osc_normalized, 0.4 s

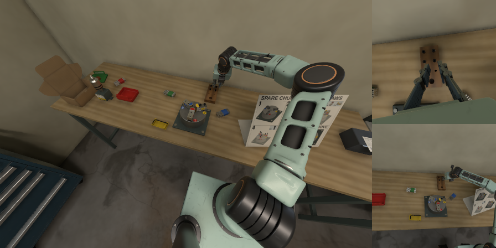R 714 163 948, 41 6 -91, 16 -99 1, 26. Base. Camera -13 156 1517, 52 17 -84, 31 -95 0

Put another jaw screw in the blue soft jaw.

[0.065, -0.003, -0.123, 0.001, -0.020, 0.089, 0.62, 0.000, 0.000, 0.000]
